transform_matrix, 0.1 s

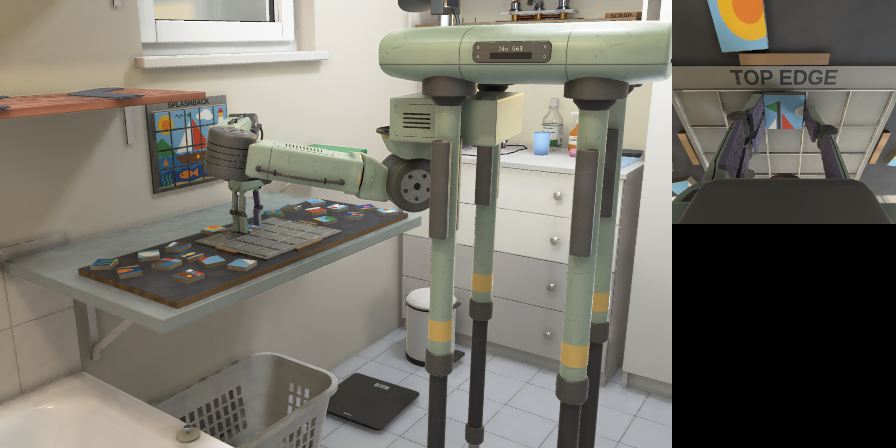R 709 -108 46, 0 0 -100, -17 -98 0, 48. Base. Camera -276 1239 490, 46 -85 -26, -88 -47 -2
matrix: 0.985 -0.175 -0.004 0.709 -0.175 -0.985 -0.004 -0.108 -0.003 0.004 -1.000 0.046; gripper: 0.048
base: 0.000 0.000 0.000

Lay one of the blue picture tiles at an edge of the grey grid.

matrix: 0.985 -0.174 -0.004 0.709 -0.174 -0.985 -0.004 -0.108 -0.003 0.004 -1.000 0.046; gripper: 0.060
